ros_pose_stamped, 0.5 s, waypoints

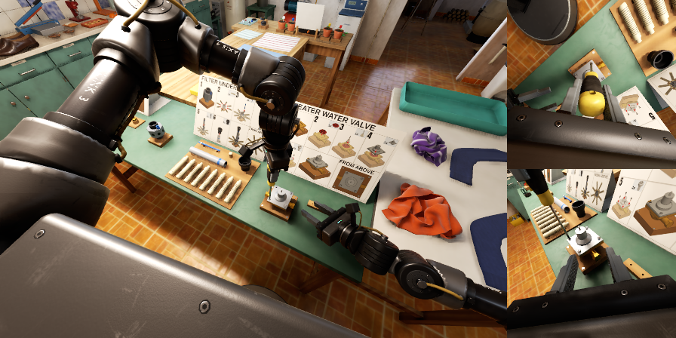R 449 -64 132, 55 72 -43, 79 -61 0, 46. L 476 84 233, 0 -1 -100, 86 50 0, 33. Base. Camera 122 24 705, 58 20 -79, 32 -95 0
right_pose: {position: {x: 0.4492, y: -0.0644, z: 0.1321}, orientation: {x: -0.758, y: -0.371, z: -0.481, w: 0.237}}
right_gripper: {position: 0.0464}
left_pose: {position: {x: 0.4756, y: 0.0837, z: 0.2327}, orientation: {x: 0.499, y: 0.867, z: -0.003, w: 0.001}}
left_gripper: {position: 0.0327}
base: {forward: 0.0000, left: 0.0000, turn_left: 0.000}

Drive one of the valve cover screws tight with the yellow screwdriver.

right_pose: {position: {x: 0.4488, y: -0.0646, z: 0.1321}, orientation: {x: -0.758, y: -0.371, z: -0.481, w: 0.237}}
left_pose: {position: {x: 0.4789, y: 0.0844, z: 0.2305}, orientation: {x: 0.866, y: 0.500, z: -0.002, w: 0.000}}
left_gripper: {position: 0.0002}
